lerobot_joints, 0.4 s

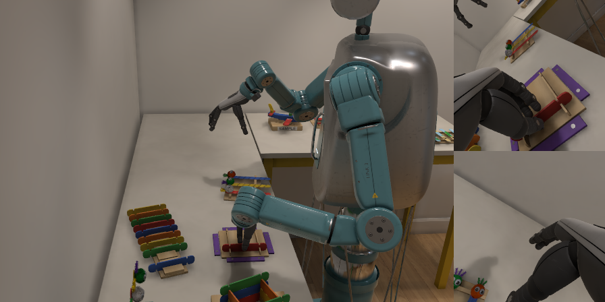R joints 40 23 -42 126 15 -107 49, 457 -122 952, 0 0 -100, 100 0 0, 96, tips 15 -12 123, 21 106 124, 4 106 125. L joints -18 28 15 119 70 -79 -67, 292 279 794, 5 -8 -100, -38 92 -9, 9, tips 15 -35 125, 24 -59 126, 6 -59 126. Torso joints 319. Base. Camera 56 1287 1508, 25 -88 -40, -96 -28 2
{"right_j1.pos": 40.1, "right_j2.pos": 22.7, "right_j3.pos": -41.6, "right_j4.pos": 125.6, "right_j5.pos": 15.0, "right_j6.pos": -106.9, "right_j7.pos": 49.0, "right_grip.pos": 100, "right_thumb_x.pos": 15.0, "right_thumb_y.pos": -12.0, "right_thumb_z.pos": 123.1, "right_index_x.pos": 21.2, "right_index_y.pos": 105.6, "right_index_z.pos": 124.3, "right_middle_x.pos": 4.0, "right_middle_y.pos": 106.3, "right_middle_z.pos": 125.3, "left_j1.pos": -18.0, "left_j2.pos": 28.0, "left_j3.pos": 14.9, "left_j4.pos": 118.8, "left_j5.pos": 69.8, "left_j6.pos": -79.3, "left_j7.pos": -67.3, "left_grip.pos": 10, "left_thumb_x.pos": 15.2, "left_thumb_y.pos": -34.9, "left_thumb_z.pos": 124.7, "left_index_x.pos": 24.4, "left_index_y.pos": -59.3, "left_index_z.pos": 125.8, "left_middle_x.pos": 6.0, "left_middle_y.pos": -58.9, "left_middle_z.pos": 125.6, "t1.pos": 319.2, "forward.pos": 0.0, "left.pos": 0.0, "turn_left.pos": 0.0}

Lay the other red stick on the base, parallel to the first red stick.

{"right_j1.pos": 40.3, "right_j2.pos": 22.6, "right_j3.pos": -41.5, "right_j4.pos": 125.7, "right_j5.pos": 15.1, "right_j6.pos": -107.1, "right_j7.pos": 49.0, "right_grip.pos": 100, "right_thumb_x.pos": 15.0, "right_thumb_y.pos": -12.0, "right_thumb_z.pos": 123.1, "right_index_x.pos": 21.2, "right_index_y.pos": 105.6, "right_index_z.pos": 124.3, "right_middle_x.pos": 4.0, "right_middle_y.pos": 106.3, "right_middle_z.pos": 125.3, "left_j1.pos": -7.3, "left_j2.pos": 29.9, "left_j3.pos": 12.8, "left_j4.pos": 119.0, "left_j5.pos": 68.6, "left_j6.pos": -83.6, "left_j7.pos": -57.0, "left_grip.pos": 10, "left_thumb_x.pos": 15.4, "left_thumb_y.pos": -34.8, "left_thumb_z.pos": 124.7, "left_index_x.pos": 23.4, "left_index_y.pos": -59.3, "left_index_z.pos": 125.8, "left_middle_x.pos": 6.0, "left_middle_y.pos": -59.0, "left_middle_z.pos": 125.6, "t1.pos": 318.3, "forward.pos": 0.0, "left.pos": 0.0, "turn_left.pos": 0.0}
